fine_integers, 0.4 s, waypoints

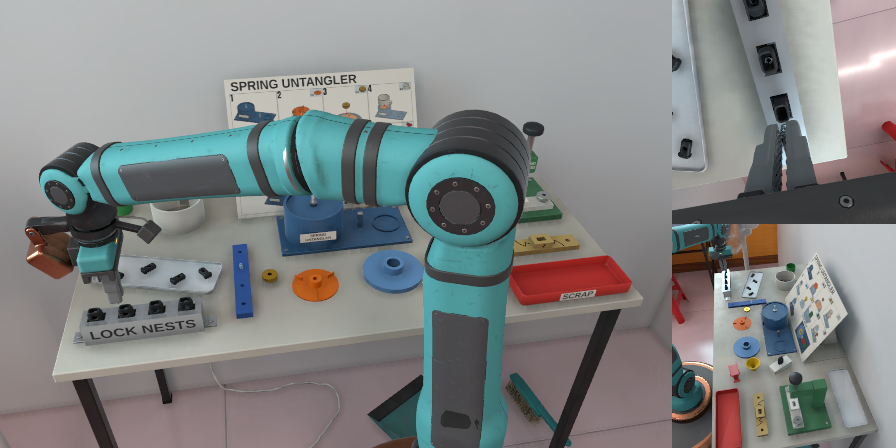R 444 440 95, 0 0 -100, -98 21 0, 6. Base. Camera -351 371 771, 74 -30 -60, -38 -93 0
44373,43950,9547,19730,-24427,9,600,0,0,0

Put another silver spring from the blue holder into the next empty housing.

44173,43044,8652,19727,-24429,2,728,2,1,-1
